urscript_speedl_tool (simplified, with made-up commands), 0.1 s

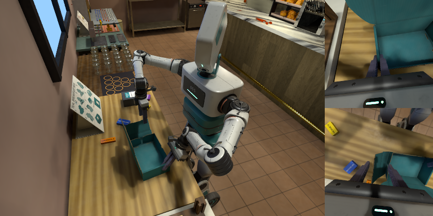R -120 831 910, 0 100 0, 40 0 -92, 70. L 12 949 626, -51 83 -23, -40 0 92, 9. Base. Camera 1008, 0 64 77, 100 0 0

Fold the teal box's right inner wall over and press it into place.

right: speedl(in_tool([-0.007, -0.206, 0.014, 0.00, 0.00, 0.00]), a=5)
right: rq_move(108)
left: speedl(in_tool([0.000, 0.000, 0.000, 0.00, 0.00, 0.00]), a=5)
left: rq_move(238)
set_base([0.000, 0.000, 0.00])
